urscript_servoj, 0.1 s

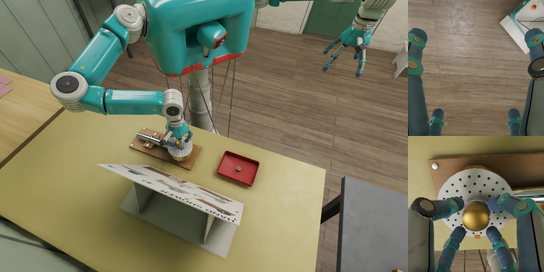R joints 58 63 -72 122 73 -81 -101, 363 -254 92, 1 -1 -100, -99 12 -1, 41, tips 0 -27 123, 27 0 123, 0 27 123, -27 0 123. L joints 75 70 -51 95 -83 106 -47, 467 347 326, -1 0 -100, 0 -100 0, 126, tips 0 73 123, 73 0 123, 0 -73 123, -73 0 123. Torso joints 541. Base. Camera 846 -366 792, -54 24 -81, 44 90 -2
servoj([1.0106, 1.0988, -1.2587, 2.1302, 1.2685, -1.4051, -1.7675]) # right
rq_move(172) # right
set_thumb([0.000, -0.027, 0.123]) # right
set_index([0.027, 0.000, 0.123]) # right
set_middle([0.000, 0.027, 0.123]) # right
set_ring([-0.027, 0.000, 0.123]) # right
servoj([1.3125, 1.2253, -0.8975, 1.6647, -1.4502, 1.8513, -0.8227]) # left
rq_move(0) # left
set_thumb([0.000, 0.073, 0.123]) # left
set_index([0.073, 0.000, 0.123]) # left
set_middle([0.000, -0.073, 0.123]) # left
set_ring([-0.073, 0.000, 0.123]) # left
set_torso([0.541])
set_base([0.000, 0.000, 0.0000])

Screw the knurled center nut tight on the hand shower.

servoj([1.0680, 1.1096, -1.3292, 2.1276, 1.2866, -1.3609, -2.2708]) # right
rq_move(173) # right
set_index([0.026, 0.000, 0.123]) # right
set_middle([0.000, 0.028, 0.123]) # right
servoj([1.3133, 1.2252, -0.8973, 1.6644, -1.4498, 1.8521, -0.8224]) # left
set_base([0.000, 0.000, -0.0001])
